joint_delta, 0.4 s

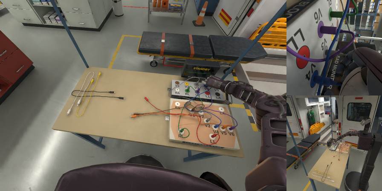R joints 68 41 -119 36 28 40 5, 643 -334 915, 75 -9 -66, 19 98 8, 22, tips 14 15 91, 14 63 91, 6 37 60, -9 34 55, -19 34 48. Torso joints 782. Base. Head 8 57. Camera 121 7 1490, 54 8 -84, 14 -99 0

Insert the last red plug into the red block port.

R738597363863426300628498t500500500i501499500m500500503r500501501l501499502 T501 B500500500 E500500
